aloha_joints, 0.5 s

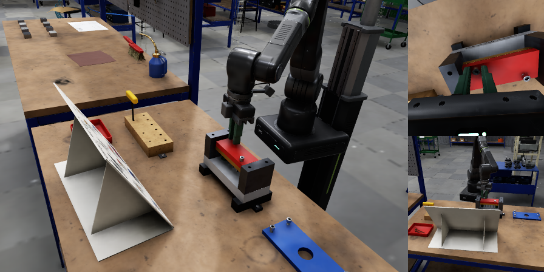R joints -37 29 90 0 62 -142, 464 221 138, 0 0 -100, 2 100 0, 19. Torso joints 457. Base. Camera 881 934 624, -35 -78 -51, -93 37 6
[-0.640, 0.502, 1.567, 0.005, 1.075, -2.485, 0.17, 0.457, 0.000, 0.000, 0.000]

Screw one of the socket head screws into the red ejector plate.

[-0.644, 0.500, 1.570, -0.002, 1.072, -2.912, 0.07, 0.457, 0.000, 0.000, 0.000]
